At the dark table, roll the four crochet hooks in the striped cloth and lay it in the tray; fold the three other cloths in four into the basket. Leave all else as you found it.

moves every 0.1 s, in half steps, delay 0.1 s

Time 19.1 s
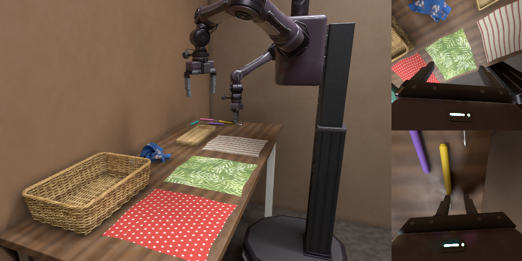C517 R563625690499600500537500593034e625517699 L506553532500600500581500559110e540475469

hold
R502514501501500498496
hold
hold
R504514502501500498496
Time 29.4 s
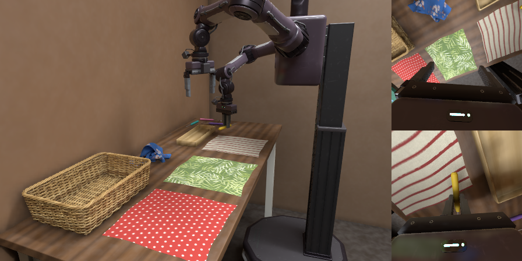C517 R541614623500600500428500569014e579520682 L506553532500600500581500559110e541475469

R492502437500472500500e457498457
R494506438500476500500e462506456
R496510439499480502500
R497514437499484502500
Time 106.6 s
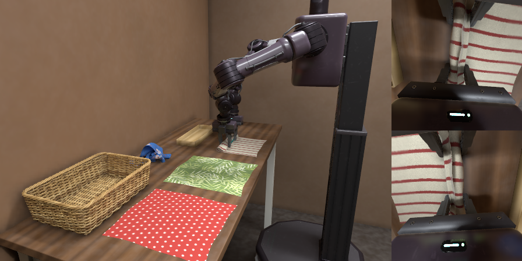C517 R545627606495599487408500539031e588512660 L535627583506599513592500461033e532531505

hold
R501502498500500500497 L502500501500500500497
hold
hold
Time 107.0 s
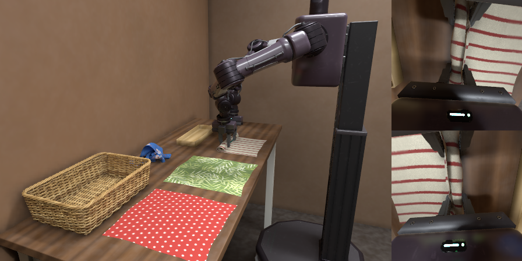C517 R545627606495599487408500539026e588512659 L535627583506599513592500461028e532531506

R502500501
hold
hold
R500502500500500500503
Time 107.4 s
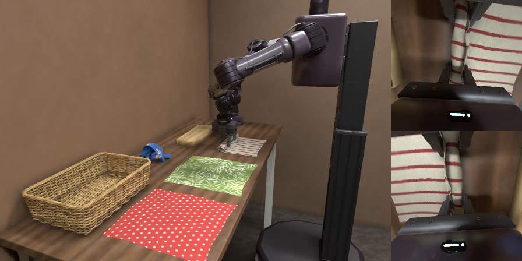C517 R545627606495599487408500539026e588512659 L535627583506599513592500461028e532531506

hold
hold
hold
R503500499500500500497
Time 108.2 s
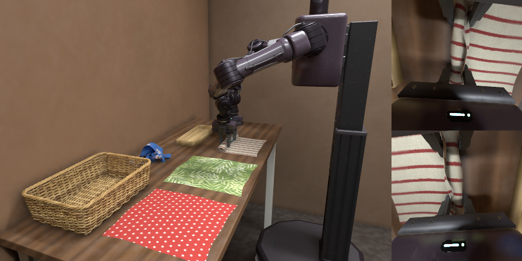C517 R545627606495599487408500539027e588512659 L535627583506599513592500461028e532531506

hold
hold
hold
R502500501
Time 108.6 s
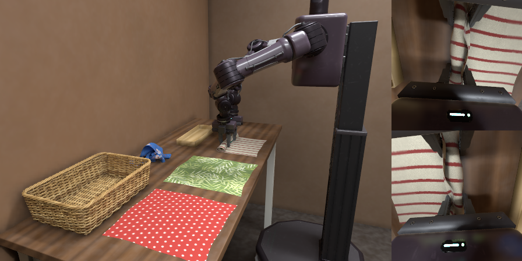C517 R545627606495599488408500539028e587512659 L535627583506599513592500461027e532531506

hold
R502502501500500500497 L501502498500500500497
R503502499
hold
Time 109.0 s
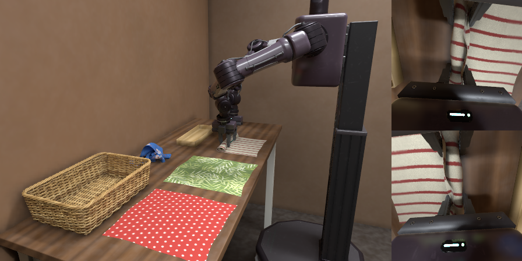C517 R545627606495599488408500539028e587512659 L535627583506599513592500461028e532531506

hold
R500500500499500502508 L502500501500500500497
R500500500499500502497
R503502499500500500500
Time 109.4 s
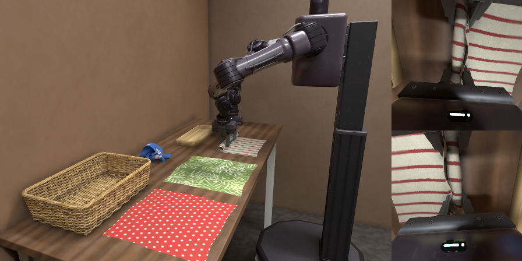C517 R545627606494599487408500539025e588512659 L535626583506599513592499461023e532531506

hold
R501502498500500500508
R500500500500500500497
hold
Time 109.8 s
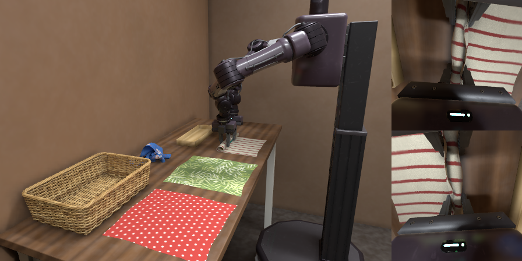C517 R545627606495599487408500539023e588512659 L535626583506599513592500461023e532531506

hold
R503502499
hold
R503502499500500500490
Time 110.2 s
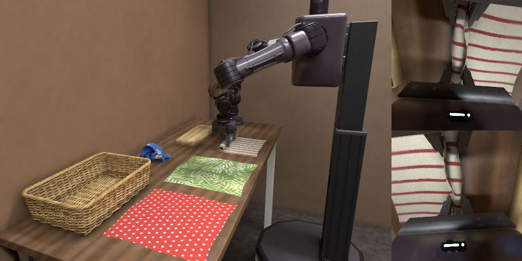C517 R545626606495599487408500539022e588512659 L535626583506599513592500461023e532531506

R502502501500500500490
R500502500
hold
hold
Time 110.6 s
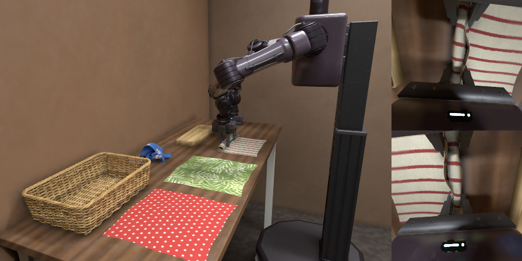C517 R545626606495599487408500539020e588512660 L535626583506599513592500461023e532531506

R503502499500500500500
hold
hold
hold
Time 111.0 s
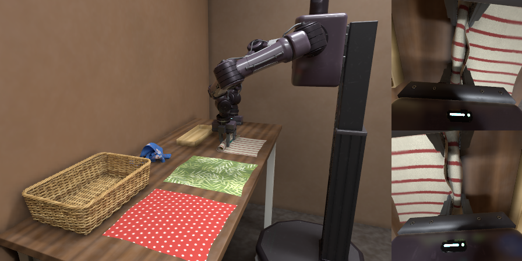C517 R545626606495599487408500538020e588512659 L535626583506599513592500461023e532531506

hold
R500502500
hold
hold
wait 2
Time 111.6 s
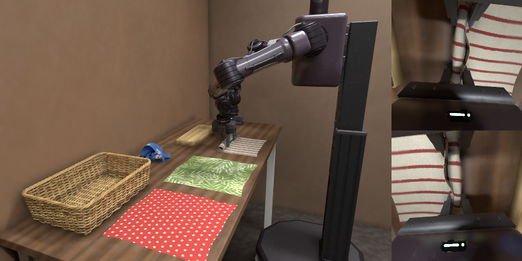C517 R545626606495599487408500538020e588512659 L535626583506599513592500461023e532531506

hold
hold
hold
hold
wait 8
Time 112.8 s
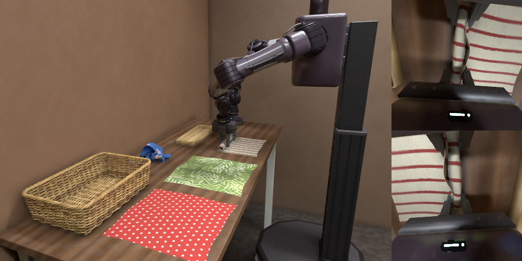C517 R545626606495599487408500538020e588512659 L535626583506599513592500461023e532531506

hold
hold
hold
hold
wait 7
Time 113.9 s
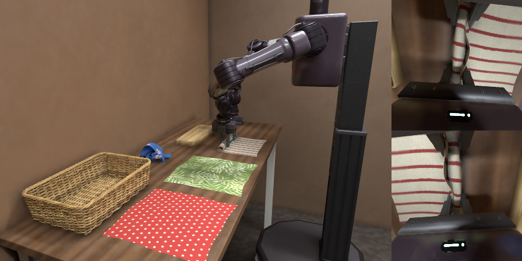C517 R545626606495599487408500538020e587512659 L535626583506599513592500461023e532531506

hold
hold
hold
hold
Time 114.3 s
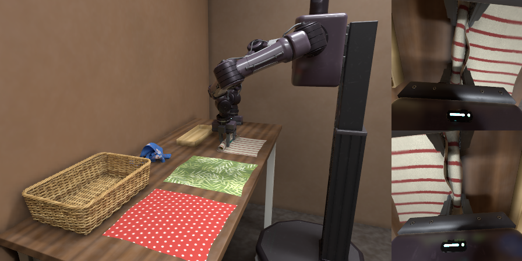C517 R545626606495599487408500538020e587512659 L535626583506599513592500461023e532531506

hold
hold
hold
hold
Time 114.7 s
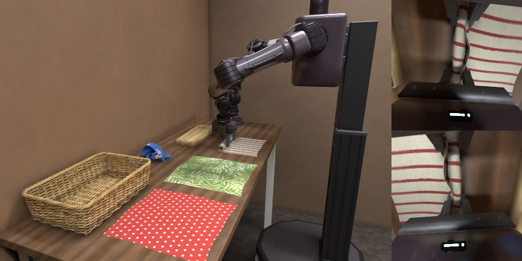C517 R545626606495599487407500538020e587512659 L535626583506599513592500461023e532531506

hold
hold
hold
hold
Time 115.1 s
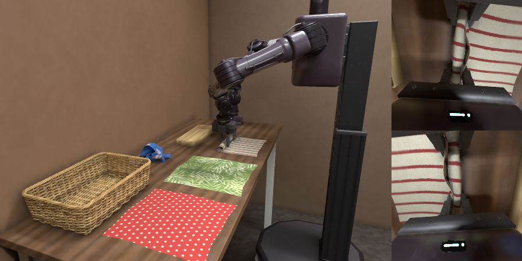C517 R545626606495599487407500538020e587512659 L535626583506599513592500461023e532531506

hold
hold
hold
hold
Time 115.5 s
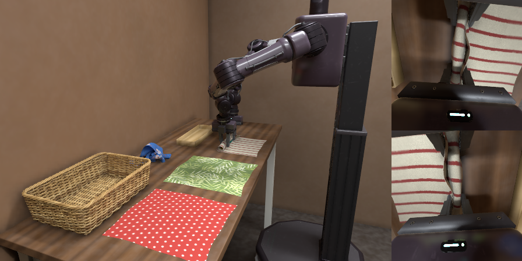C517 R545626606495599487408500538020e587512659 L535626583506599513592500461023e532531506

hold
hold
hold
hold
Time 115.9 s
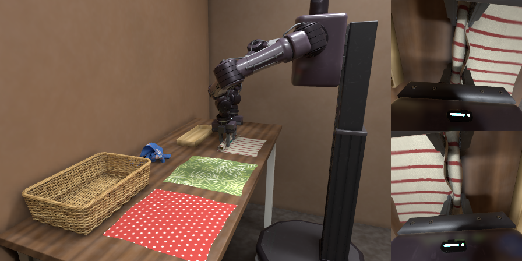C517 R545626606495599487408500538020e587512659 L535626583506599513592500461023e532531506

hold
hold
hold
hold
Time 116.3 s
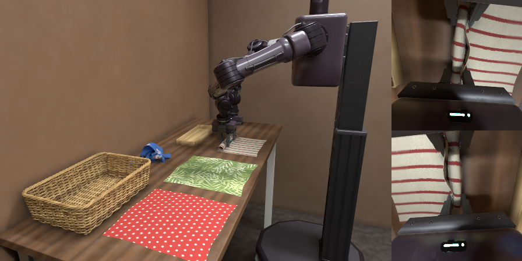C517 R545626606495599487407500538020e587512659 L535626583506599513592500461023e532531506

hold
hold
hold
hold
hold
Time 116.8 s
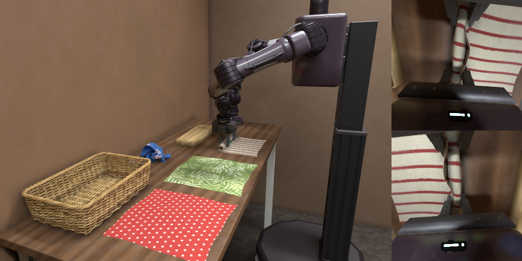C517 R545626606495599487408500538020e587512659 L535626583506599513592500461023e532531506

hold
hold
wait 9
R502500501500502500508 L502502501500500500497
hold
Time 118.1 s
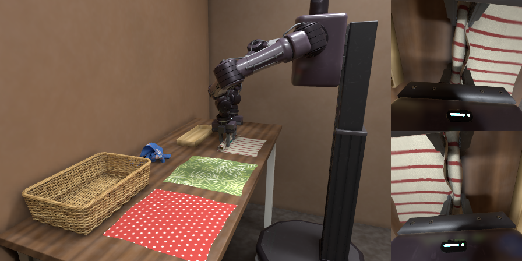C517 R545626606495599487407500538020e587512659 L535626583506599513592500461023e532531506

L501502498
R501502498
hold
R500502500501500503500 L503500499501500503500
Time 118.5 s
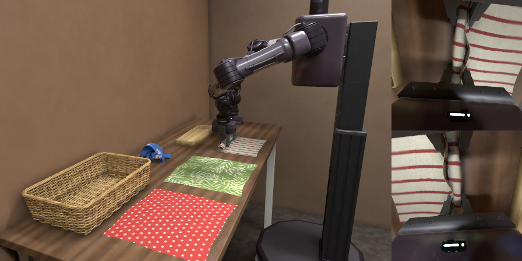C517 R545626606495599487408500539021e588512660 L535626583506599513592500461022e532531506

R500500500503500506500 L501500498503500506500
R500500500506500514500 L500500500505500512500
R497498501508502520500 L498498499506500519500
R497498501509502522500 L497498501509500522500
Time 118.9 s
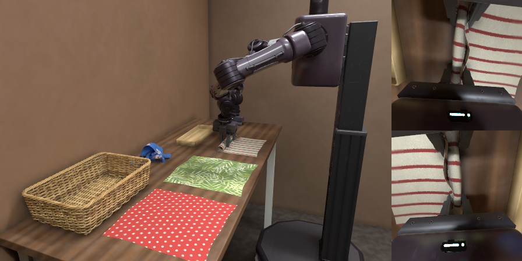C517 R545626606487599490408492538021e588512660 L535626583499599516592507461022e532531504

R496498503510500523500 L497498501509500525500
R497496501509500525500 L498498499511500526500
R496496503509500525500 L497496501511502526500
R496496503511500526500e511518508 L497496501509502525500
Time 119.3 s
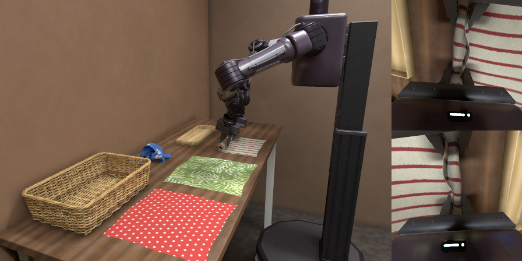C517 R544625606470595497411473537021e590512662 L534625584480595523589527463022e533531499

R498498504511502526500 L499498502510500523500
R496498503509502525500 L500498500510500523500
R498498499510500523508e507518504 L497496501511500526497
R498498499512498524500e512526506 L496496503511500526500
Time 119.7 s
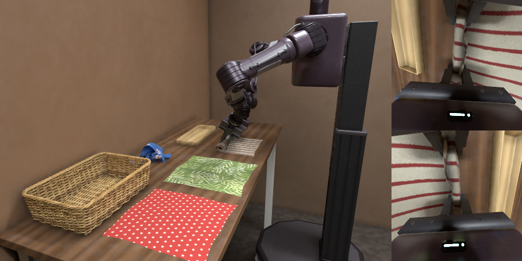C517 R543624607452588505419454535018e592515663 L533624584463588531582546465020e533532495

R498498499511500526500 L496498503509500525500
R497498501509500525500 L497498501509500525500
R498498499509500525500 L497498501512500524497
R498498499509500525500 L499498502512500524500
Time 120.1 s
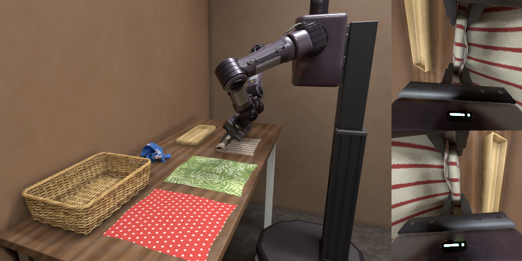C517 R542624607437577512429437530018e592519663 L532624584447577537571563470016e532530496

R499498502509500525500 L497498501511500526497
R497498501510498521500e474496468 L497498501510500521500
R498500499506498514500e495514488 L499498502506500514500
R500502496503500511500e512532504 L503500504506500510500e502502535
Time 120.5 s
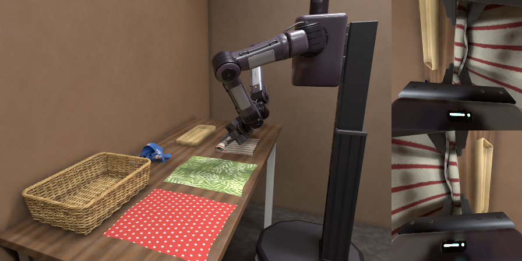C517 R541623607425564516440424525018e586518656 L532623584436564542559576475015e529524510

R499502493502500513508e528552512 L503500506506500510500e511530506
R498498499504500513500e536568512 L500500500505500512500e517554484
R499496506508500515500e538576500 L497500496506500514500e525568486
R498498504509500518500e527574483 L497500496507500517500e530566498
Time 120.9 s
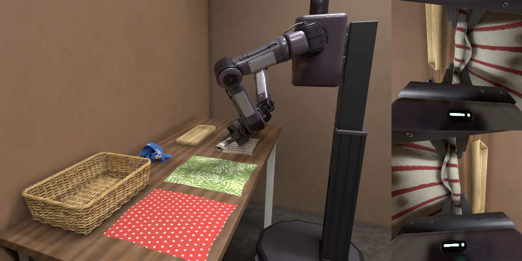C517 R541623607420557519447418522018e592529658 L531623585431557545553582478015e531530512

R499498502506500519500e517558473 L498498499507500517500e528552508
R500498500506500514500e508538475 L500498500506500514500e521538511
R500500500504500509500 L500500500504500509500
hold
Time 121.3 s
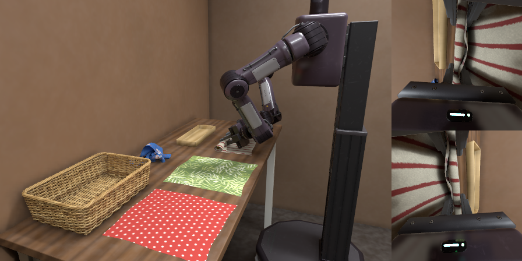C517 R541623608415548521456412518018e596542654 L531623585425547547544588481015e537541513

hold
hold
R501498498499500502510e510506507
R498494499499500502512e514508512
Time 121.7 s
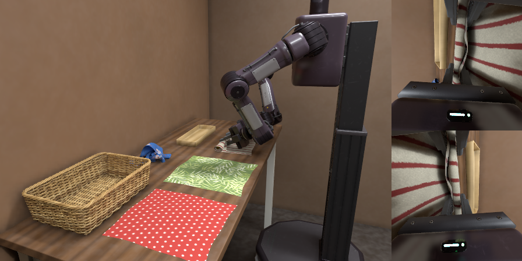C517 R541622608414547522457412518018e596542653 L531622585425547547543588482015e538542514

R499494502500500500500e512504511
R499496502e511502510
R500498500
hold
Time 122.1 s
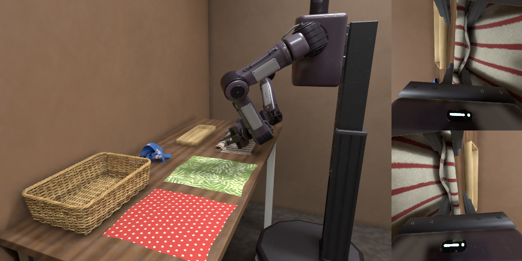C517 R540621608414547521457412518030e598544655 L531622585425547547543588482015e538542514

hold
hold
R505498498
R512496495e509510500
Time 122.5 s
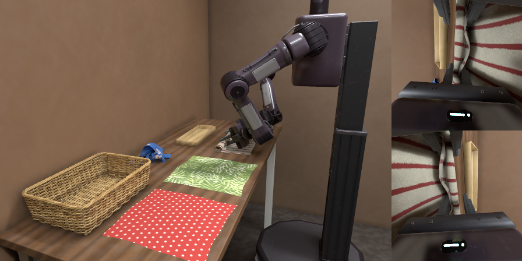C517 R540621608414546521457412518030e599544655 L531622585425547547543588482015e538542514

R520492492e517518502
R526488489e524524501
R528486485e552540509
R530486486500500500503e580552515
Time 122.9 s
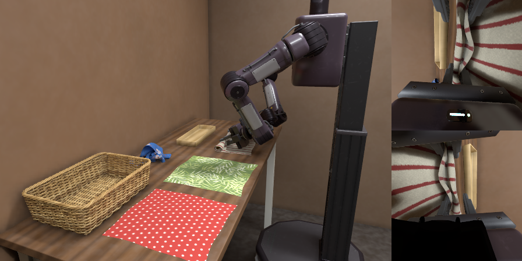C517 R544619606414547521456412518030e602547655 L531622585425547547543588482015e538542514

R527484491499500497500e565532518
R519480494497500492511e535506520
R506480497493500483500e524486533
R501482498489500474508e535474545
